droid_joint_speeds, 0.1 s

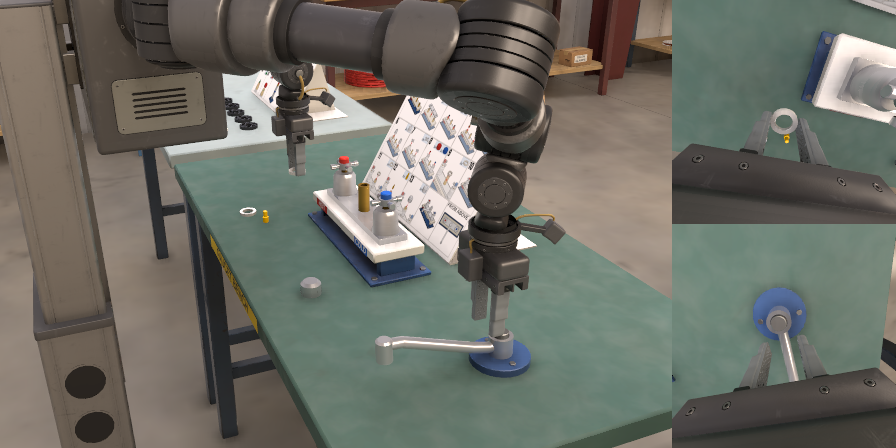R joints 89 52 -122 107 -58 -10 -37, 439 -380 937, 0 0 -100, -1 -100 0, 37. L joints 88 39 -119 130 -66 -21 -3, 363 263 963, 1 0 -100, 1 -100 0, 35. Torso joints 884. Base. Camera -68 -1150 1505, 31 85 -42, 94 -35 -2

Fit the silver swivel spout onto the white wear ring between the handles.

[-0.02, 0.00, 0.00, -0.01, 0.02, -0.01, -0.01, 0.66, 0.40, -0.40, 0.19, 0.12, -0.14, 0.48, 0.55, 0.77, 0.009, 0.000, 0.000, 0.00]
